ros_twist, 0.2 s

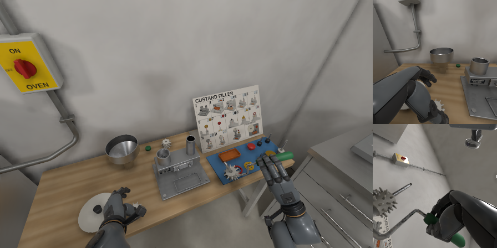R 510 -170 228, 93 35 15, -30 43 85, 19, tips 17 25 124, 25 60 124, 6 60 125, -14 60 121. L 333 252 109, 50 -17 -85, -46 -88 -9, 79, tips 17 1 124, 28 -95 125, 6 -94 124, -13 -40 67. Base. Camera 133 18 670, 75 16 -64, 21 -98 0

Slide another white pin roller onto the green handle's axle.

right_twist: {linear: {x: 0.000, y: 0.000, z: 0.000}, angular: {x: 0.00, y: 0.00, z: 0.00}}
right_gripper: {position: 0.004}
right_thumb: {thumb_x: 0.000, thumb_y: 0.000, thumb_z: 0.000}
right_index: {index_x: 0.000, index_y: 0.000, index_z: 0.000}
right_middle: {middle_x: 0.000, middle_y: 0.000, middle_z: 0.000}
right_ring: {ring_x: 0.000, ring_y: 0.000, ring_z: 0.000}
left_twist: {linear: {x: -0.088, y: 0.067, z: -0.066}, angular: {x: 0.05, y: 0.18, z: 0.31}}
left_gripper: {position: 0.079}
left_thumb: {thumb_x: 0.000, thumb_y: 0.000, thumb_z: 0.000}
left_index: {index_x: 0.000, index_y: 0.000, index_z: 0.000}
left_middle: {middle_x: 0.000, middle_y: 0.000, middle_z: 0.000}
left_ring: {ring_x: 0.000, ring_y: 0.000, ring_z: 0.000}
cmd_vel: {linear: {x: 0.000, y: 0.000}, angular: {z: 0.00}}
